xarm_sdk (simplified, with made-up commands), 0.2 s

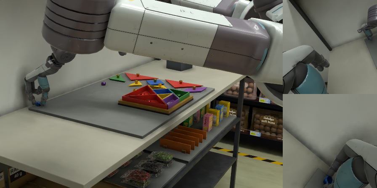R 947 -385 33, 0 -1 -100, 98 -20 0, 9, tips 21 38 153, 23 79 155, 9 55 92. L 597 -63 325, 0 0 -100, -100 0 0, 119, tips 22 14 152, 30 -130 154, 6 -130 154. Camera 280 1070 549, 15 -94 -30, -99 -17 2
right.set_servo_cartesian([946.9, -384.6, 32.8, 179.9, 0.4, 78.5])
right.set_gripper_position(64)
right.move_thumb(21.4, 37.6, 153.3)
right.move_index(23.2, 79.3, 154.8)
right.move_middle(8.9, 54.7, 92.3)
left.set_servo_cartesian([596.9, -62.9, 325.3, 179.7, 0.0, -90.0])
left.set_gripper_position(850)
left.move_thumb(21.5, 13.6, 151.9)
left.move_index(29.9, -129.6, 153.6)
left.move_middle(5.8, -130.2, 154.5)

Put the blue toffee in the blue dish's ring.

right.set_servo_cartesian([946.9, -384.5, 39.8, 179.9, 0.4, 78.5])
right.set_gripper_position(45)
right.move_thumb(21.4, 39.3, 153.2)
right.move_index(23.2, 77.2, 154.7)
right.move_middle(8.9, 54.6, 89.7)
left.set_servo_cartesian([596.9, -62.8, 325.2, 179.7, 0.0, -90.0])
